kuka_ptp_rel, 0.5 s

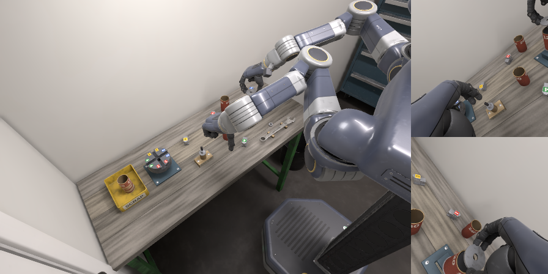R joints 26 97 -93 97 65 -64 60, 524 -21 168, 0 0 -100, 94 33 0, 35, tips 15 21 124, 24 71 125, 6 71 126, -10 43 56, -22 42 51. L joints -41 97 76 129 -67 -98 -90, 389 272 216, 0 0 -100, -100 9 0, 79, tips 14 1 124, 23 -94 126, 6 -94 126, -10 -40 66, -22 -39 59. Torso joints 544. Base. Camera 21 582 800, 54 -36 -76, -64 -76 -9

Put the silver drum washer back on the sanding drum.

R: PTP_REL {A1 -0.25, A2 -2.07, A3 -1.89, A4 -0.03, A5 -2.78, A6 1.24, A7 1.17}
R: GRIP(20.3)
L: PTP_REL {A1 0.02, A2 -0.08, A3 0.20, A4 0.02, A5 0.17, A6 0.08, A7 -0.06}
L: GRIP(79.1)
